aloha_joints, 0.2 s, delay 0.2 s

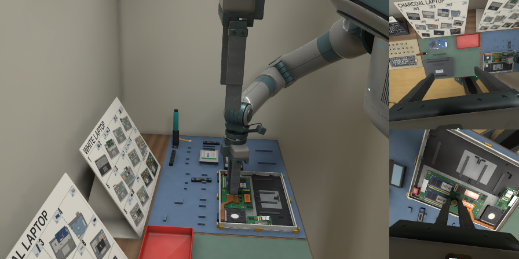R joints 33 55 -67 121 51 -84 49, 413 -292 30, 0 0 -100, -21 98 0, 24. L joints 117 43 -91 117 -64 96 -105, 486 193 513, 0 0 -100, 0 -100 0, 128. Torso joints 874. Base. Camera 550 908 736, -1 -92 -39, -100 -1 3
[2.050, 0.752, -1.592, 2.042, -1.119, 1.681, -1.828, 1.00, 0.575, 0.955, -1.164, 2.112, 0.883, -1.464, 0.864, 0.19, 0.874, 0.000, 0.000, 0.000]

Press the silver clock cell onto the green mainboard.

[2.050, 0.752, -1.592, 2.042, -1.119, 1.681, -1.828, 1.00, 0.581, 0.959, -1.159, 2.122, 0.892, -1.474, 0.866, 0.19, 0.874, 0.000, 0.000, 0.000]
